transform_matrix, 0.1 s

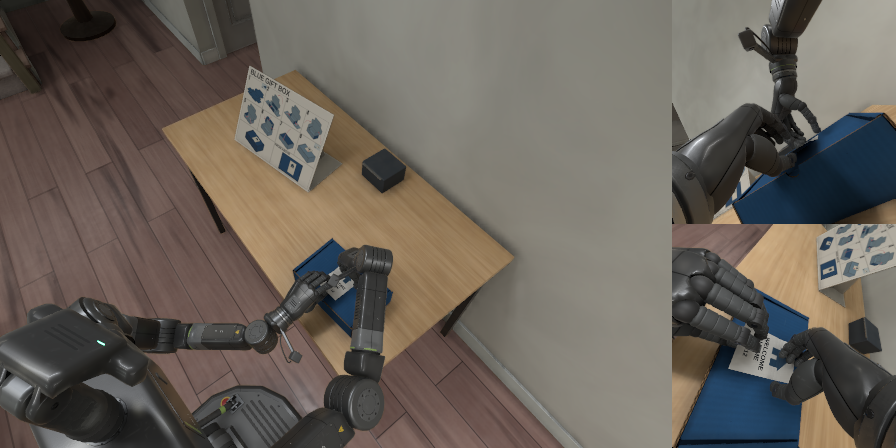R 585 21 95, -4 -14 -99, 26 96 -14, 40, tips 15 20 124, 21 75 125, 4 74 125, -13 74 122, -27 77 109. L 512 42 105, 87 1 -50, -50 4 -87, 23, tips 15 -27 125, 21 -65 125, 4 -65 125, -12 -65 121, -27 -67 110. Base. Camera 224 -311 1091, 38 41 -83, 72 -69 -1
right matrix: -0.966 0.257 -0.038 0.585 0.260 0.955 -0.140 0.021 0.001 -0.145 -0.989 0.095; gripper: 0.040; thumb: 0.015 0.020 0.124; index: 0.021 0.075 0.125; middle: 0.004 0.074 0.125; ring: -0.013 0.074 0.122; little: -0.027 0.077 0.109
left matrix: -0.011 -0.499 0.867 0.512 -0.999 0.038 0.010 0.042 -0.038 -0.866 -0.499 0.105; gripper: 0.023; thumb: 0.015 -0.027 0.125; index: 0.021 -0.065 0.125; middle: 0.004 -0.065 0.125; ring: -0.012 -0.065 0.121; little: -0.027 -0.067 0.110
base: 0.000 0.000 0.000

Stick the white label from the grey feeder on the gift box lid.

right matrix: -0.965 0.258 -0.039 0.585 0.261 0.953 -0.153 0.020 -0.002 -0.158 -0.987 0.090; gripper: 0.044; thumb: 0.015 0.019 0.124; index: 0.021 0.080 0.126; middle: 0.004 0.076 0.126; little: -0.028 0.076 0.109
left matrix: -0.012 -0.500 0.866 0.485 -0.999 0.039 0.009 0.041 -0.039 -0.865 -0.500 0.108; gripper: 0.022; thumb: 0.015 -0.028 0.125; index: 0.021 -0.064 0.125; little: -0.027 -0.068 0.110
